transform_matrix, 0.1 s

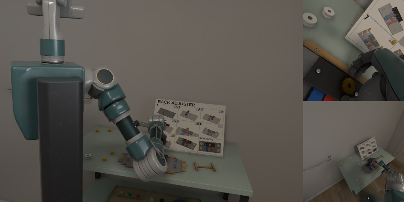R 243 -523 910, -1 -1 -100, 78 -63 -1, 42, tips 15 19 124, 24 75 125, 7 75 125, -10 41 66, -21 39 60. Base. Camera -828 109 1478, 85 -47 -23, -47 -88 7
matrix: 0.627 0.779 -0.012 0.243 0.779 -0.627 -0.006 -0.523 -0.012 -0.006 -1.000 0.910; gripper: 0.042; thumb: 0.015 0.019 0.124; index: 0.024 0.075 0.125; middle: 0.007 0.075 0.125; ring: -0.010 0.041 0.066; little: -0.021 0.039 0.060
base: 0.000 0.000 0.000

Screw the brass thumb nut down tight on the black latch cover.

matrix: 0.205 0.979 -0.008 0.243 0.979 -0.205 -0.001 -0.525 -0.002 -0.007 -1.000 0.910; thumb: 0.015 0.018 0.124; ring: -0.010 0.041 0.065
